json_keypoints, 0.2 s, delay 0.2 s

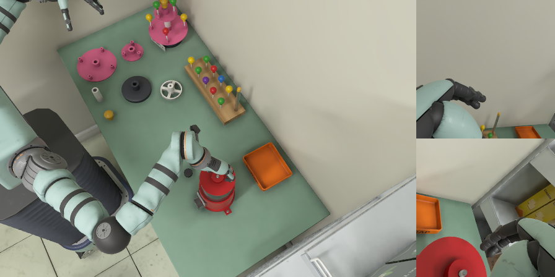R 446 -549 254, 0 -1 -100, 48 -88 0, 47, tips 12 10 104, 18 69 105, 4 69 105. L 405 -27 523, -6 -85 -53, -100 8 -2, 81, tips 13 10 103, 18 -89 104, 3 -89 105. Camera 201 -787 1335, 25 30 -92, 75 -66 0
{"right": {"points": [446.5, -547.9, 374.2, 430.0, -519.3, 254.1, 462.4, -577.8, 254.3], "thumb": [12.5, 9.6, 104.4], "index": [17.5, 68.9, 105.2], "middle": [3.8, 69.3, 104.8]}, "left": {"points": [412.0, 74.9, 586.3, 354.6, -22.8, 522.2, 454.9, -31.1, 524.1], "thumb": [12.7, 10.3, 103.3], "index": [17.8, -89.0, 104.3], "middle": [3.4, -89.5, 105.3]}}

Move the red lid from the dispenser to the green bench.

{"right": {"points": [446.3, -547.0, 346.8, 430.6, -519.2, 226.8, 461.2, -575.7, 226.9], "thumb": [12.5, 11.6, 104.4], "index": [17.5, 67.0, 105.2], "middle": [3.8, 67.8, 104.8]}, "left": {"points": [412.0, 74.9, 586.2, 354.7, -22.9, 522.2, 454.9, -31.1, 524.1]}}
